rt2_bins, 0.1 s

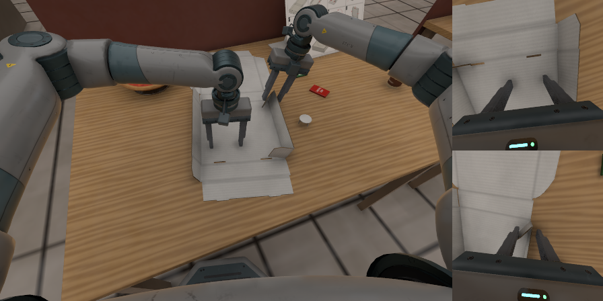R 702 -233 43, 0 22 -98, -1 -97 -22, 47. L 531 -47 15, 0 0 -100, 1 100 0, 83. Base. Head -6 54. Camera 126 -8 544, 58 -6 -82, -10 -100 0

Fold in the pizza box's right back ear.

0 128 128 128 128 127 128 239 128 128 128 128 128 128 88 128 128 128 128 128
